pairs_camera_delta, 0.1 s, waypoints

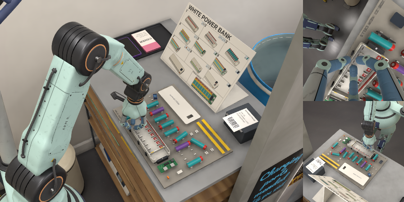R -73 94 1272, -10 67 74, 85 -32 41, 13, tips 0 -15 146, 12 7 147, -12 7 146. Base. Camera 1062, 0 -67 -74

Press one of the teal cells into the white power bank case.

position x=+0 y=-3 z=-4 rotation rx=+0.2 ry=+0.3 rz=+0.8 grip=+1 thumb thumb_x=+0 thumb_y=+0 thumb_z=+0 index index_x=+0 index_y=+0 index_z=+0 middle middle_x=+0 middle_y=+0 middle_z=+0 | base forward=+0 left=+0 turn_left=+0.0
